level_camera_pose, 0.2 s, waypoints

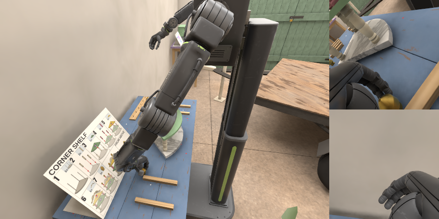R -85 258 1167, -25 85 -47, -89 0 46, 30, tips 13 18 104, 17 61 105, 3 60 105, -10 61 102, -24 62 92. L -136 703 509, 0 100 0, -45 0 -89, 22, tips 12 -21 104, 20 -54 105, 5 -56 105, -8 -33 52, -17 -34 47. Base. Camera 729, -2 55 83, 100 4 0
R479565542475585453411500546030t500500500i500500500m500500500r500500500l500500500 L466676377500600500455500411022t500500500i500500500m500500500r500500500l500500500 B500500500

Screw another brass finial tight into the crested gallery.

R479565542475585453411500546031m500499500r500499500 L466676377500600500455500411007t501491498i499505499m500503499r500500498l500500498
